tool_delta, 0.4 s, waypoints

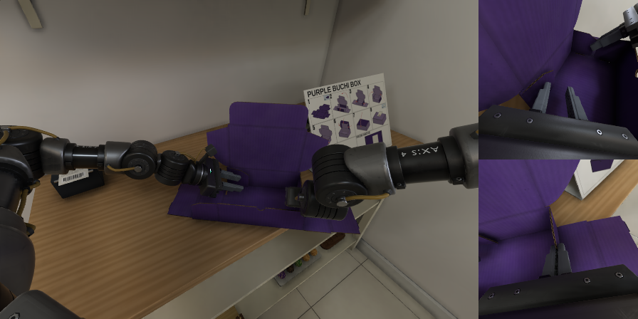R 179 461 424, 8 72 69, 99 0 -11, 2. L -6 462 484, 83 50 25, 18 18 -97, 30. Base. Head 23 37. Camera 505, 0 61 80, 100 0 0

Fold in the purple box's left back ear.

R499500501500500500498 L468490428499500500501 B500500500
